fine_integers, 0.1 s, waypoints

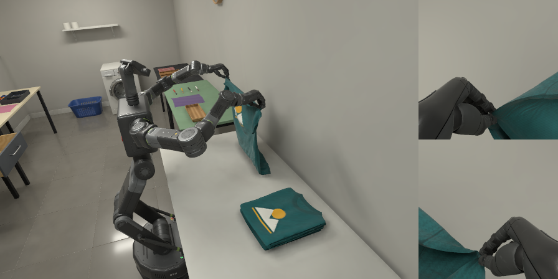R 621 -239 1311, 64 9 -76, 75 10 65, 0, tips 16 37 125, 21 50 126, 8 49 126, -11 42 119, -28 49 109. L 616 247 1337, 64 -12 -76, -74 14 -66, 0, tips 15 -41 125, 22 -51 126, 4 -49 126, -12 -47 122, -28 -49 109. Base. Camera 64 -1331 1817, 21 84 -50, 96 -28 -7
62051,-23895,131100,17005,19475,7203,0,1575,3749,12537,2142,5000,12557,793,4862,12560,-1127,4242,11915,-2798,4873,10906,61552,24710,133682,-16507,19906,-7427,0,1492,-4063,12484,2162,-5091,12586,388,-4931,12596,-1242,-4651,12190,-2762,-4918,10920,0,0,0

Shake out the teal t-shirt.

57773,-23913,127562,17409,20078,6504,11,2010,7899,10225,1838,2651,11369,468,3730,11933,-1125,4234,11910,-2786,4910,10904,57387,24685,130200,-16693,20204,-7106,0,2013,-8049,10225,1838,-2677,11385,509,-3700,11926,-1243,-4650,12192,-2748,-4973,10918,-55,-7,-1
